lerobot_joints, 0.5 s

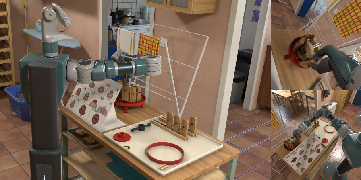R joints 107 77 -111 115 55 -71 60, 515 -365 204, -5 -14 -99, 95 -30 0, 6, tips 15 35 124, 24 57 125, 6 56 125, -10 43 56, -22 42 50. Torso joints 751. Base. Camera -1501 -371 903, 94 -3 -35, -1 -100 5
{"j1.pos": 107.4, "j2.pos": 77.2, "j3.pos": -111.4, "j4.pos": 115.2, "j5.pos": 55.1, "j6.pos": -71.0, "j7.pos": 60.0, "grip.pos": 6, "thumb_x.pos": 15.1, "thumb_y.pos": 35.4, "thumb_z.pos": 124.0, "index_x.pos": 23.6, "index_y.pos": 56.7, "index_z.pos": 125.2, "middle_x.pos": 6.1, "middle_y.pos": 56.5, "middle_z.pos": 124.7, "ring_x.pos": -10.1, "ring_y.pos": 43.4, "ring_z.pos": 55.7, "little_x.pos": -22.2, "little_y.pos": 42.0, "little_z.pos": 50.4, "t1.pos": 750.8, "forward.pos": 0.0, "left.pos": 0.0, "turn_left.pos": 0.0}

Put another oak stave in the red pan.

{"j1.pos": 106.9, "j2.pos": 73.5, "j3.pos": -112.2, "j4.pos": 112.2, "j5.pos": 55.4, "j6.pos": -69.3, "j7.pos": 60.9, "grip.pos": 0, "thumb_x.pos": 17.1, "thumb_y.pos": 52.8, "thumb_z.pos": 117.4, "index_x.pos": 21.7, "index_y.pos": 47.2, "index_z.pos": 121.5, "middle_x.pos": 5.7, "middle_y.pos": 49.4, "middle_z.pos": 121.5, "ring_x.pos": -10.2, "ring_y.pos": 43.6, "ring_z.pos": 55.6, "little_x.pos": -21.8, "little_y.pos": 42.0, "little_z.pos": 50.3, "t1.pos": 749.4, "forward.pos": 0.0, "left.pos": 0.0, "turn_left.pos": 0.0}
